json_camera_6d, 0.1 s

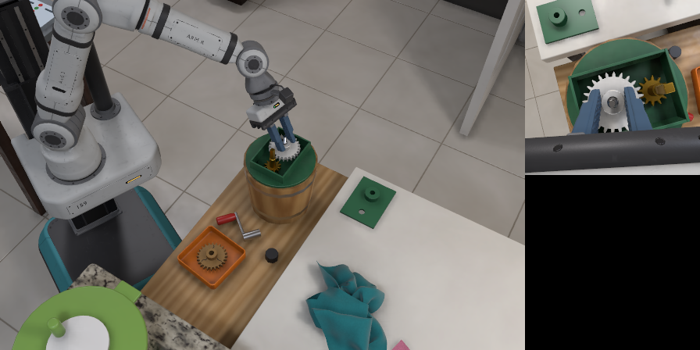R 55 -79 1415, 36 79 50, -70 58 -42, 27. Camera 1306, -2 -60 -80
{"arm": {"position": [0.055, -0.079, 1.415], "rotation": [0.621, 0.194, -0.759, -0.697, 0.580, -0.422], "gripper": 0.027}}

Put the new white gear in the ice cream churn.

{"arm": {"position": [0.058, -0.070, 1.424], "rotation": [0.624, 0.194, -0.757, -0.696, 0.578, -0.426], "gripper": 0.001}}
